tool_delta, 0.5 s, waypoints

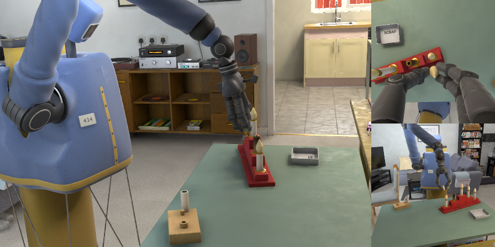R 174 410 1479, 25 97 -2, -39 9 -92, 11, tips 0 -18 176, 15 16 178, -15 15 178. Camera 615, -1 26 97, 100 6 0

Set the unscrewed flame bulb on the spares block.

R475689501493512499489t500507498i500494498m500494498
